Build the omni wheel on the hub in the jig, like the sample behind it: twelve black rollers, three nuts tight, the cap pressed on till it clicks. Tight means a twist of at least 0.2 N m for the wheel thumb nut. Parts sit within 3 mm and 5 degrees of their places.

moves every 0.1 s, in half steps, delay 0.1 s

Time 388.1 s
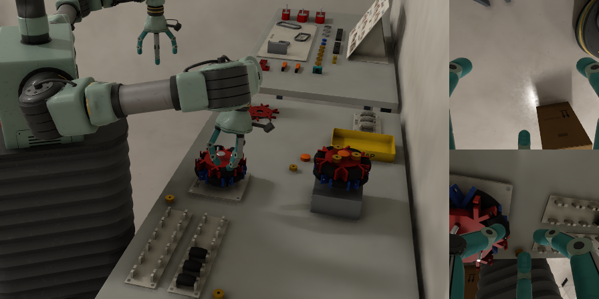C529 R503671537484597484448478418035t500466647i518511647m482511646e500593484 L440659713500600500511500401133t500575647i564463647m435463646e374606685

R444534314517470490500
R444536314517470490500
R447538317518470488500
R449538327515472489500
R452542341514476488500
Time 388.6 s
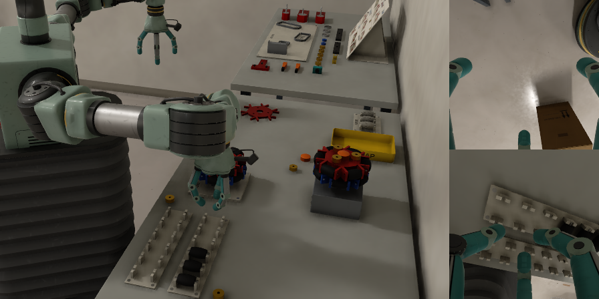C529 R494678503494600494464492407035t500466647i518511647m482511646e488597444 L440659713500600500511500401133t500575647i564463647m435463646e375606685

R460546368510480491500
R469550398508484492500
R479554432506488496500e435548438
R487556460
R493552480501496498500
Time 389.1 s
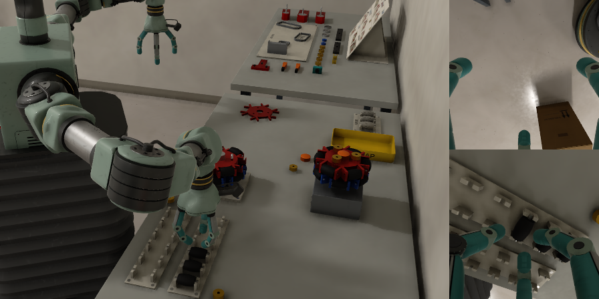C529 R487687481499600500475500403035t500466647i518511647m482511646e468605419 L440659712500600500511500401133t500575647i564463647m435463646e375606685

R498544490
R497534497
R496522498
R498512499
hold
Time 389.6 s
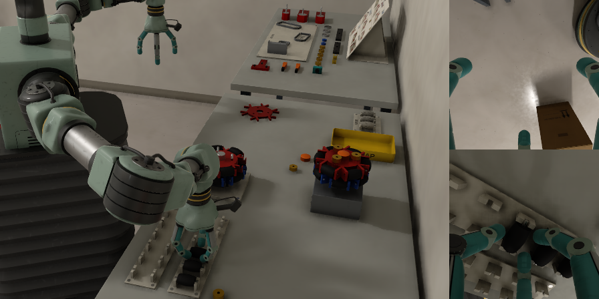C529 R487695480500600500476500403035t500466647i518511647m482511646e467610418 L440659713500600500511500401133t500575647i564463647m435463646e375606685

hold
hold
Rt500502499i499499499m502499500
Rt500507500i497497500m504498500
hold
Rt500506500i497498500m504498500
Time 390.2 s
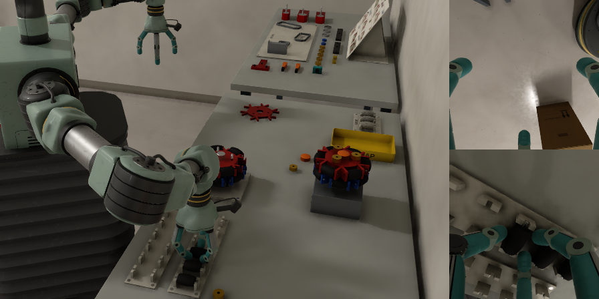C529 R487696480500600500476500403029t500470647i516509647m484510647e467610418 L440659713500600500511500401133t500575647i564463647m435463646e375606685

Rt500507500i496498500m503498500
Rt500507500i496498500m503498500
Rt500507500i496498500m503498501
Rt500510498i496497499m503497500
Rt500513495i495496498m503497500
